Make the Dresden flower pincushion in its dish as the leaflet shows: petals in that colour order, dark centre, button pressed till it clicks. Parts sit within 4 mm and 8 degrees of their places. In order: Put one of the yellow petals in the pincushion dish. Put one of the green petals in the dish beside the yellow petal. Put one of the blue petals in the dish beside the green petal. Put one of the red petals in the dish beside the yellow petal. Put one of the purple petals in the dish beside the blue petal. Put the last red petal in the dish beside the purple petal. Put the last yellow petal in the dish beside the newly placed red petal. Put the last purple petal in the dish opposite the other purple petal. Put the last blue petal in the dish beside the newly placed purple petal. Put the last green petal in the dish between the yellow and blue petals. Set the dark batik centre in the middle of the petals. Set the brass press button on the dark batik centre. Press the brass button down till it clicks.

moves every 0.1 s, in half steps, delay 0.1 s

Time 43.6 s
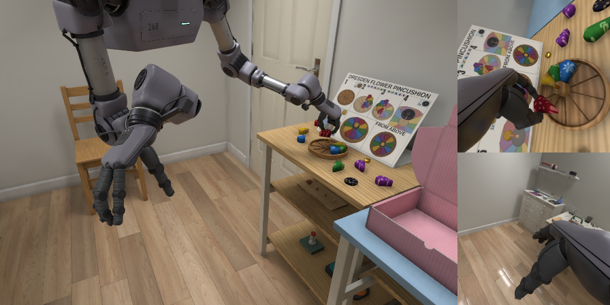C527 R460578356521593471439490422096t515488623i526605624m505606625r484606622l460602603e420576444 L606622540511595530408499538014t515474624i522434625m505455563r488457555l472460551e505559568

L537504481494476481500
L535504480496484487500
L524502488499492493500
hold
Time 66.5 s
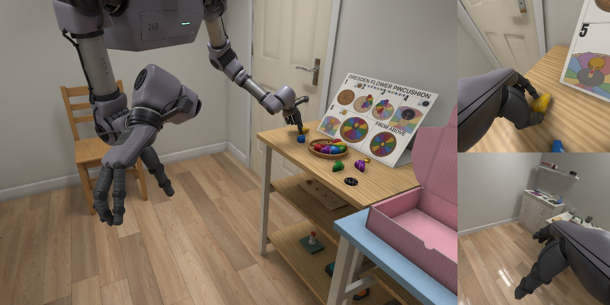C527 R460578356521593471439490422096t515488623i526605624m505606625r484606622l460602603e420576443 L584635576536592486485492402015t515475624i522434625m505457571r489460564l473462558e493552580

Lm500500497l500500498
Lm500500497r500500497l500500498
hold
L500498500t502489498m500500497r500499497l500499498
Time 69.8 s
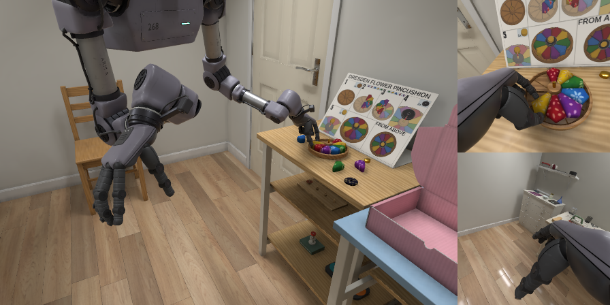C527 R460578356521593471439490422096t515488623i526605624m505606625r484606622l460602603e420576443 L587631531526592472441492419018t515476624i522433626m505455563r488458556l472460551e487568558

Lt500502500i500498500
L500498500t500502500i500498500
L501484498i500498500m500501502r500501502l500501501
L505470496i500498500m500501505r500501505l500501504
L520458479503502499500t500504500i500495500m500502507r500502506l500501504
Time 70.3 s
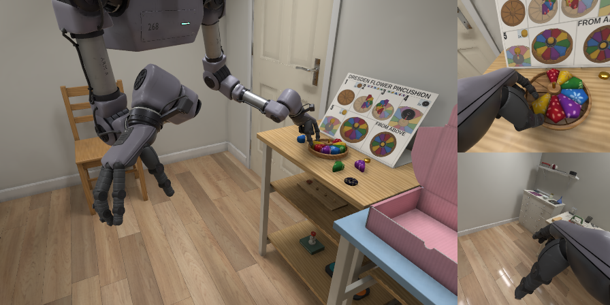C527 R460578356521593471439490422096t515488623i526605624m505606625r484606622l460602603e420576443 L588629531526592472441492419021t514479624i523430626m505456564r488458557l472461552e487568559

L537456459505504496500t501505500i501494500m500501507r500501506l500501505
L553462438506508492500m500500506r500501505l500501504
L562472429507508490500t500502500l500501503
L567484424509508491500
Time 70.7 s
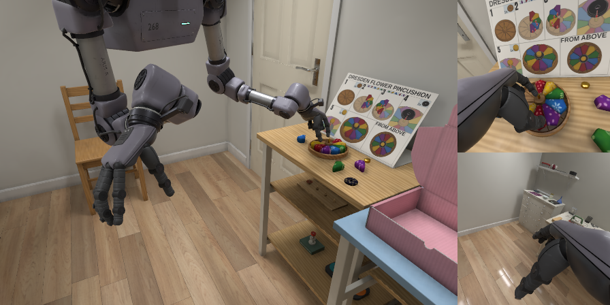C527 R460578356521593471439490422096t515488623i526605624m505606625r484606622l460602603e420576444 L596621522528592474438497422028t515483624i523424626m505457573r489460565l473462558e492570553

L569494421509510491500m500500501r500500501l500500501
L567510420509510491500
L565522423509510491500
L560532430508508493500
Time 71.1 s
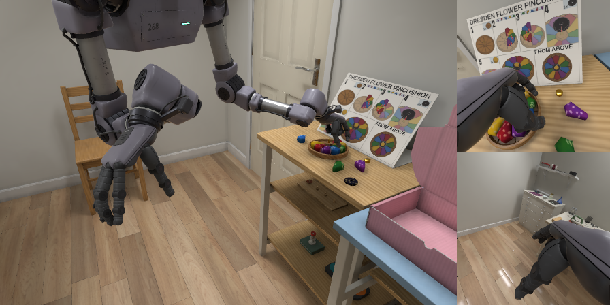C527 R460578356521593471439490422096t515488623i526605624m505606625r484606622l460602603e420576444 L609621506532592478433505426028t515484624i523424626m505457574r489460566l473462559e501574533

L551534441507508495500
L537530456505504496500
L526522471502502496500
L513514484
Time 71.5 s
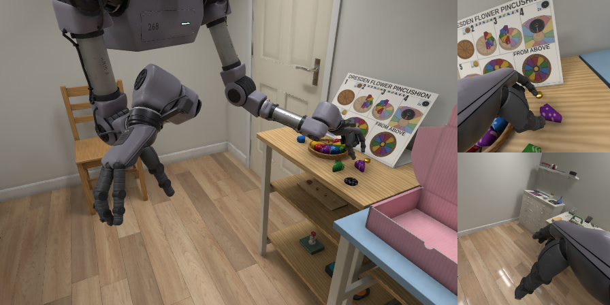C527 R460578356521593471439490422096t515488623i526605624m505606625r484606622l460602603e420576444 L619627495534592481430511429028t515484624i523424626m505457574r489460566l473462559e510573518

L505506496
hold
hold
hold
hold
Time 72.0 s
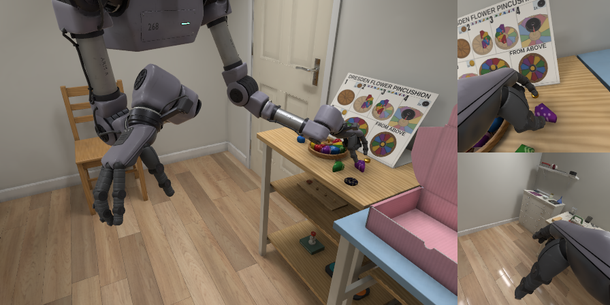C527 R460578356521593471439490422096t515488623i526605624m505606625r484606622l460602603e420576443 L620629493534592480430511429028t515484624i523424626m505457574r489460566l473462559e512572516

hold
hold
L501500503
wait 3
L499512497
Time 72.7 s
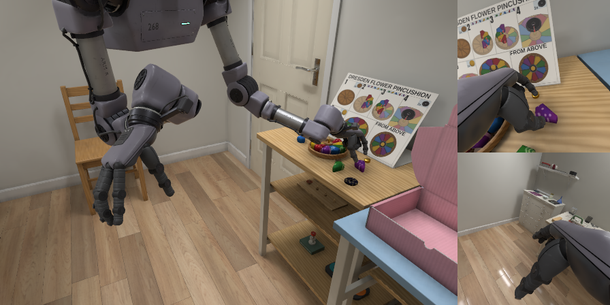C527 R460578356521593471439490422096t515488623i526605624m505606625r484606622l460602603e420576443 L620629494534592480430511429028t515484624i523424626m505457574r489460566l473462559e512572516

L499526497t500498500i500502500
L499532497t500495500i499505500
L500532500t500492500i499508500
L500520500t500490500i499510500
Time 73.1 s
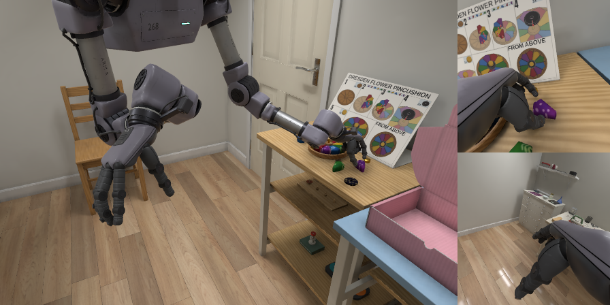C527 R460578356521593471439490422096t515488623i526605624m505606625r484606622l460602603e420576443 L620633493534592480430511429023t515480624i523427626m505457574r489460566l473462559e513572515

Lt501498500i500503500
Lt501495499i500506498m500500498r500500498l500500498
L500500500t501490498i499510497m500500497r500500497
Lm500500497r500500497l500500497
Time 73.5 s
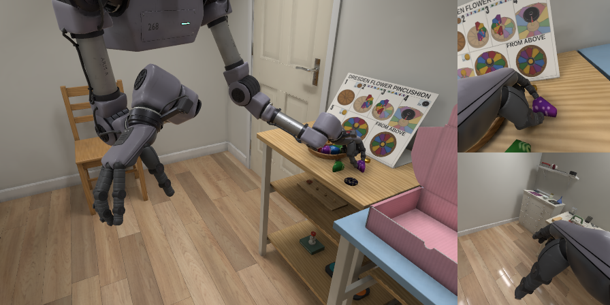C527 R460578356521593471439490422096t515488623i526605624m505606625r484606622l460602603e420576443 L620635493534592480430511429016t515476624i522433625m505457573r489460565l473462558e513571514

Lt501489498i499510498m500500497r500500497
Lm500500497r500500497l500500498
Lt501488497i499511497m500500497r500500497l500500498
Lm500500497r500500497l500500498
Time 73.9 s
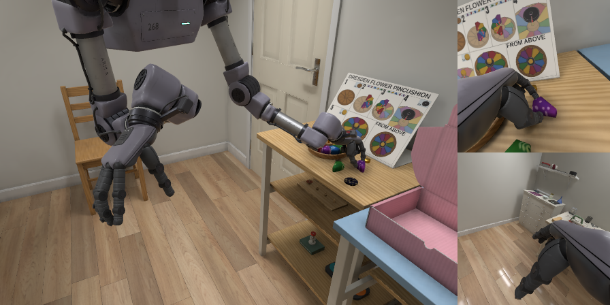C527 R460578356521593471439490422096t515488623i526605624m505606625r484606622l460602603e420576443 L620635493534592480430511429014t515474624i522434625m505457569r489460561l473462556e513571514

Lm500500497r500499497l500499498
hold
L500498500t502489498m500500497r500499498l500499498
L499494502
L498482504
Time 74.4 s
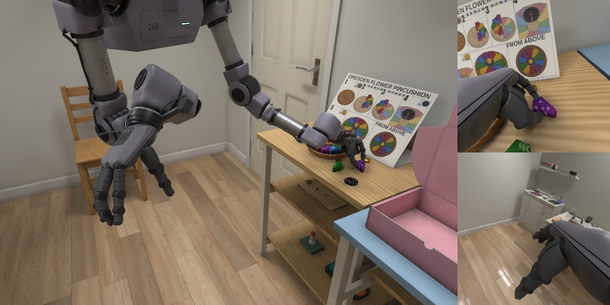C527 R460578356521593471439490422096t515488623i526605624m505606625r484606622l460602603e420576443 L620635493534592480430511429014t514474624i522434625m505456565r488459557l473461553e513571514

L499470511500502500500t503489497m500499499r500499499l500499499
L493458530500506500500
L486452552500512500500
L480454573500518500500
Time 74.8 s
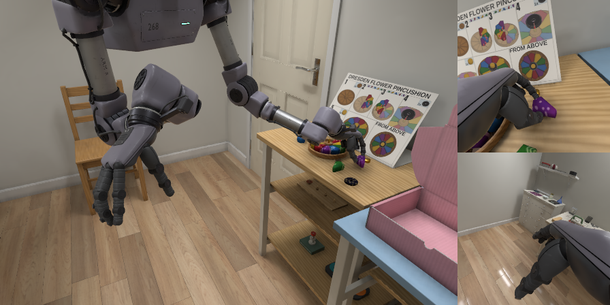C527 R460578355521593471439490422096t515488623i526605624m505606625r484606622l460602603e420576443 L620629496534592480429511430014t514474624i522434625m505456563r488458556l472460551e511572518

L477458587500520500500
L475472595500522500500
L474486597500522500500
L473500599500522500500
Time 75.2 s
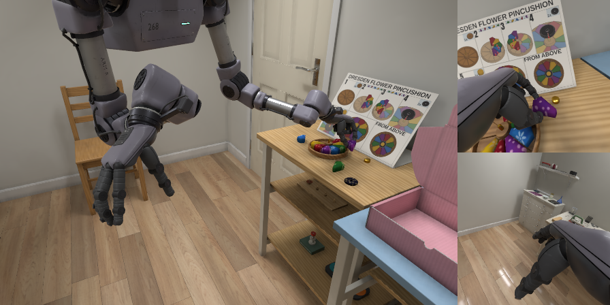C527 R460578356521593471439490422096t515488623i526605624m505606625r484606622l460602603e420576443 L615621513531592475420511441014t514474624i522434625m505456563r488458556l472460551e504572541

L474506597500520500500
L477510592500520500500
L480512582500518500500
L484512561500512500500
